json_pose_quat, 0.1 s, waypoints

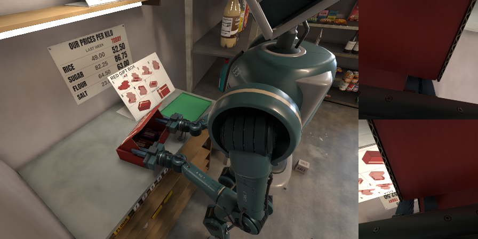R 492 -38 100, 100 6 0, -6 100 1, 16. L 472 186 102, 99 11 0, -11 99 -3, 3. Base. Camera 51 514 698, 37 -65 -66, -89 -46 -5
{"right": {"position": [0.492, -0.038, 0.100], "rotation": [0.706, -0.018, 0.708, 0.025], "gripper": 0.016}, "left": {"position": [0.472, 0.186, 0.102], "rotation": [0.706, -0.050, 0.706, 0.031], "gripper": 0.003}, "base": [0.000, 0.000, 0.000]}

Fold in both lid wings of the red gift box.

{"right": {"position": [0.464, -0.039, 0.099], "rotation": [0.705, -0.020, 0.709, 0.022]}, "left": {"rotation": [0.705, -0.054, 0.706, 0.033], "gripper": 0.005}, "base": [0.000, 0.000, 0.001]}
